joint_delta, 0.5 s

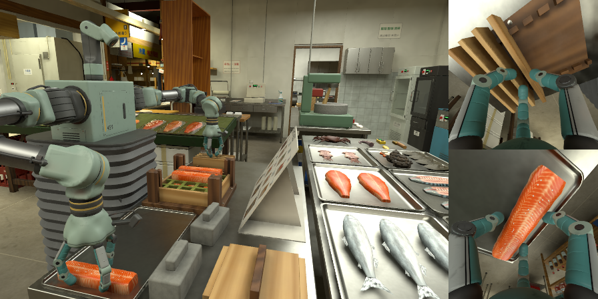R joints 104 83 -122 110 -120 86 -87, 362 -483 27, 0 0 -100, -1 -100 0, 70, tips 0 -43 147, 37 21 147, -37 22 147. L joints 101 72 -109 124 -122 97 -68, 378 362 84, 0 0 -100, 0 -100 0, 26, tips 0 21 147, 18 -11 147, -18 -11 147. Torso joints 326. Base. Camera 743 -902 427, -23 94 -24, 97 24 1

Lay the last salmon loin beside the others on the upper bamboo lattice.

R490498498496502486504495t500505500i496498500m503497500 L500500500500500500500501i500500500m500500500 B500500500
